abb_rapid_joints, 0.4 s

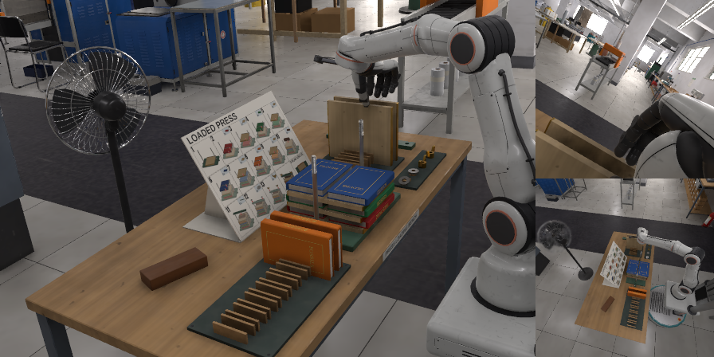R joints 26 16 91 -80 61 79, 604 -455 227, 14 -37 -92, 2 -93 37, 27, tips 22 42 177, 30 91 178, 6 90 178, -17 92 173, -39 94 155. Torso joints 425. Base. Camera -136 1120 762, 53 -74 -41, -83 -56 -8
MoveAbsJ [26.2,15.8,90.7,-80.3,61.2,79.1], vmax, fine, tool0;
g_MoveTo 27.0;
Set_thumb [21.7,42.4,176.8];
Set_index [30.0,90.9,178.4];
Set_middle [5.8,90.4,178.0];
Set_ring [-17.4,91.9,172.8];
Set_little [-39.1,94.3,155.0];
Set_torso [424.7];
Set_base [0.0,0.0,0.0];

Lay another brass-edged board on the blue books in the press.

MoveAbsJ [26.2,16.7,93.4,-82.3,59.4,83.8], vmax, fine, tool0;
g_MoveTo 26.8;
Set_thumb [21.6,43.1,176.2];
Set_index [30.0,90.9,178.5];
Set_middle [5.8,90.0,178.1];
Set_ring [-17.4,91.8,172.8];
Set_little [-39.1,94.1,155.0];
Set_base [0.2,0.0,0.0];
